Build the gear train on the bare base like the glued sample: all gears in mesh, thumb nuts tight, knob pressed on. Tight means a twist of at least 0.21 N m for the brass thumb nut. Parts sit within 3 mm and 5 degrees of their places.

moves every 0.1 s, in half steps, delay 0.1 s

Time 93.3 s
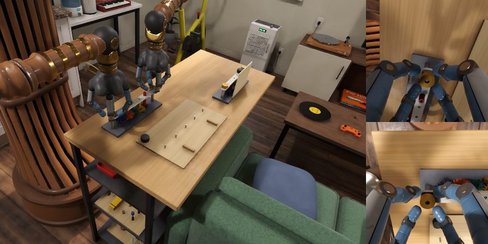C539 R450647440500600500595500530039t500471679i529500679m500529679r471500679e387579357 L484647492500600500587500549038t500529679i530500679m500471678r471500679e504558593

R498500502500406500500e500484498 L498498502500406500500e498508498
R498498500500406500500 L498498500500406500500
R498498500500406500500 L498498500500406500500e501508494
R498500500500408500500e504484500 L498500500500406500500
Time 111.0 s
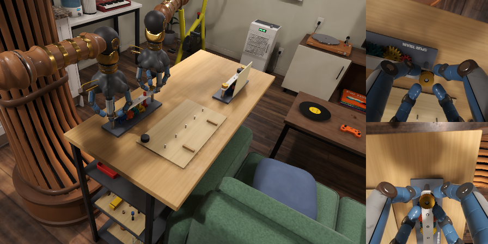C539 R450648440500600500474500596038t500471679i529500679m500529679r470500679e388571357 L484648492500600500447500585038t500529679i529500679m500471679r471500679e504562593

R498498502500410500500 L498498500498410500500
R498498502500412498500e500488500 L498498500498410500500
R498498500500412498500 L498498500500408500500
R496500500500412500500 L496500502500408500500
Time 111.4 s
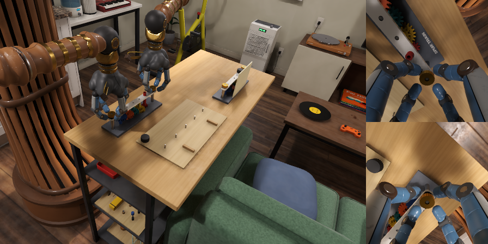C539 R450648440500600500418500558038t500471679i529500679m500529679r470500679e388568357 L484647492500600500405500530038t500529679i529500679m500471679r471500679e504563594

R498500500500412500500 L498500502500410500500e500510500
R500498500500410500500 L498498500500410500500
R498498500500410500500e502488500 L498498500500410500500
R498498502500412500500 L498498500500410498500
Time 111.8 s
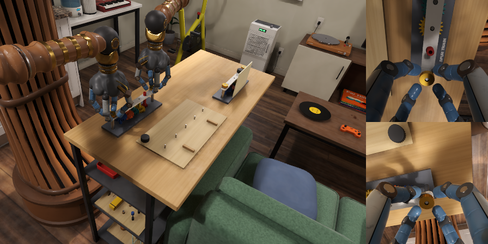C539 R450648440500600500400500492038t500471679i529500679m500529679r470500679e388566357 L483648492500600500408500462038t500529679i529500679m500471679r471500679e504565594

R498498502500428500500 L498498502500426498500
R496500500500464500500 L498498502500462500500e500504498
L498498500
R498498500
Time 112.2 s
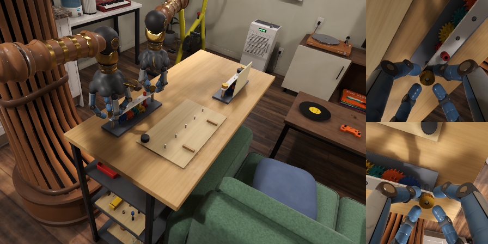C539 R449648440500600500412500452038t500471679i529500679m500529679r470500679e388564357 L484648492500600500433500426038t500529679i529500679m500471679r471500679e503568594

hold
Rt500505500i496500500m500495500r505500500 Lt500495500i495500500m500505500r504500500
hold
Rt500505500i495500500m500494500r506500500 Lt500495500m500505500r505500500
Rt500505500i495500500m500494500r506500500 Lt500495500i495500500m500505500r505500500
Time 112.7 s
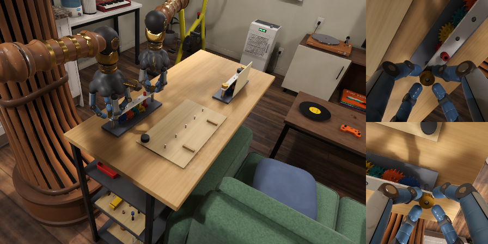C539 R450648440500600500412500453031t500475679i527500679m500526679r473500679e388564357 L484648492500600500432500427032t500526679i526500679m500474679r473500679e504567594

Rt500501500i495500500m500494500r506500500 Lt500499500i495500500m500505500r505500500
Ri495500500m500499499r501500499 Li495500500m500506500r505500500
R498500500500518500500t500504498i497500498m500495497r505500497 L498500502500518500500t500494497i494500497m500507496r506500497
R498500500500554500500t500511495i489500494m500487493r513500493e500504500 L498500502500556500500t500488494i487500492m500514492r513500492
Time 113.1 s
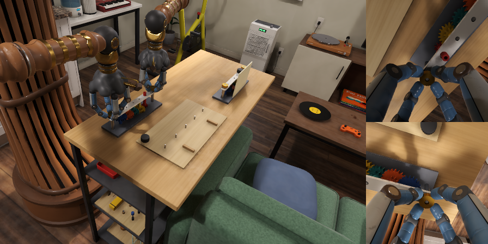C539 R449648440500600500412500453027t500476680i523500680m500523680r476500680e388564357 L484647492500600500432500427027t500524680i523500680m500478680r477500680e504567594

R498500500500582500500t500515492i483500489m500480489r521500489 L498500500500584500500t500483491i479500487m500520487r520499487
R498498500500590500500t500516492i481501489m499478488r523499488 L498500500500592500500i480500488r519499489e502490498
R498498500500592500500t500515492r522498488e502510502 L498498502500594500500t500485492m500519489
R498498500500592498500 L498498502500594500500r518500490
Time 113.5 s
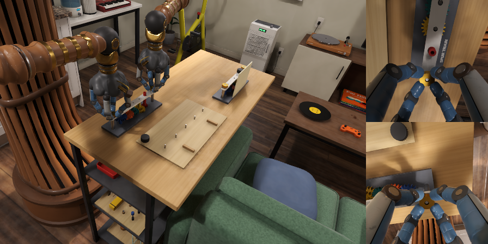C539 R450648440500600500400500505023t500478679i521499678m501521679r478501679e388566357 L484648492500600500404500473023t500522679i522501678m500479678r479500678e504566594

R498498500498590498500 L498498502500594500500
R498498500500590500500m498478488e500512500 L498498502500594500500e503490494
R498498500500592500500 L498498502500592500500
R498498500500592500500e502512502 L498498502500592500500
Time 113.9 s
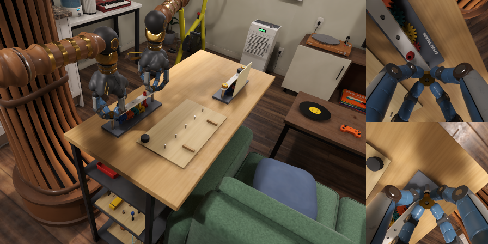C539 R449648440500600500427500568023t500479679i521500678m501521679r478501679e387569356 L484648492500600500410500544023t500522678i522500678m500479678r479500678e504564594

R498498500500592500500 L498498502500594500500
R498498500500592500500 L498498502500594500500e501486492
R498498500500592500500i482502490m497478488r521497488 L498498502500594500500
R498498500500590500500e504512504 L498498502502592498500
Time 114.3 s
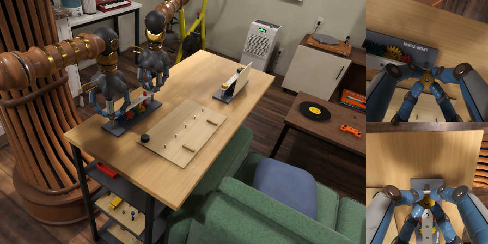C539 R449648440500600501489500599023t500479679i521500678m501521679r478501679e387572356 L484648492500600500461500592023t500522678i522500678m500479678r479499678e504561593

R498498500500590502500 L498498502502592498500r518502490
R498498500500592502500e502512502 L498498502500594500500e500494498
R498498500498592500500 L498498502500594500500
R498498500498592500500 L498498502500592500500
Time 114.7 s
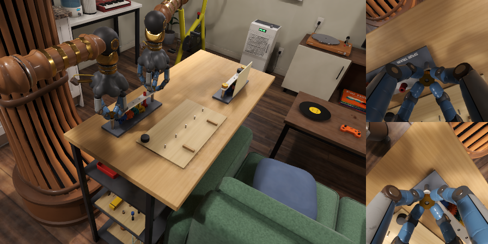C539 R449648440500600501556500583023t500479679i521500678m500522679r478501679e387575357 L484648492500600500532500595023t500522678i522500678m500479679r479500678e504560593

R498498500500592500500e500516502 L498498502502592500500e501492492
R498498500500590500500 L498498502502594500500
R498498500500586500500 L498498502500590500500e500492496
R498498500500582500500 L498498502500582500500
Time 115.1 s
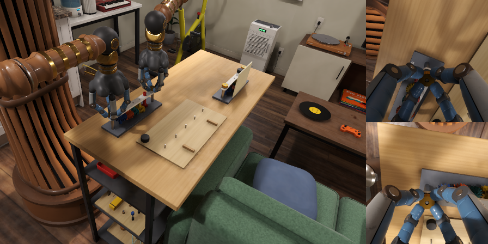C539 R450648440500600500596500527023t500479679i521500678m500521679r478501679e387578357 L483648492500600500586500550023t500522678i522500678m500479678r478500678e504559592

R498498500500574500500 L498498502500574500500
R498498500500568500500m497478488r521496489e500512502 L500498502500568500500e498496496
R498498500500562500500 L498498502500562500500t500487493i481503490m502521488r519499490
R498498500500556500500 L498498502500556498500i482505490m504521488r519497490
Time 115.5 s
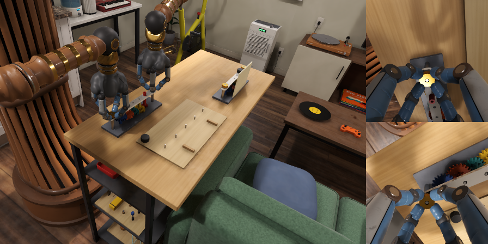C539 R450648440500600500595500469023t500479679i521500678m501521679r479501679e386582357 L484648492499600500600501494023t500522678i521498678m497478679r478502678e504557592

R498498500500552500500 L500498502500552498500i482506490m506520488r519495490
R496498500500548500500i481504489m495479488e500508502 L500498500500548500500e502496498
R498498500500546500500 L498498500500546500500t500487493i483507490m509520488r519492489
R498498500500546500500 L498498500500546500500
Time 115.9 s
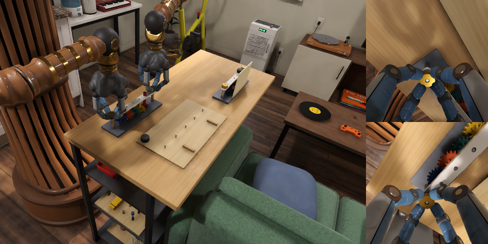C539 R450648440500600500575500434023t500478679i522498678m502521679r479501679e386584358 L484648492500600500590500456023t500522678i521497678m495479678r478504678e504556592

R498498500500544500500i480506489m493479488r519494489 L498498500500546500500i483509490m510520489r519491490
R498498502500542498500 L498498500500544500500
R498498502498542498500e502504502 L498498502500540500500e499494494
R498498500498540500500i481508489m492479488r519491489 L498498502500538500500i483510490r519490489
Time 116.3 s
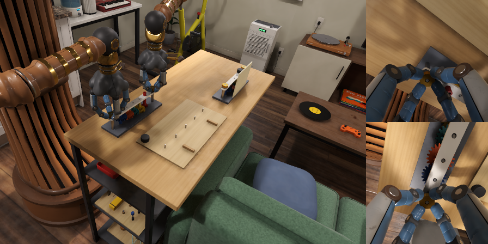C539 R449648440500600500550500413023t500478679i522497678m502521679r479502679e385587358 L484648492500600500570500428023t500522678i521498677m496479678r478504678e504557592

R498498500500528500500 L498498500500528500500m511520488r519489489
L498498500500514500500
Ri480510489m490479488r519490489
L498498502i482512490m512520488r519488489
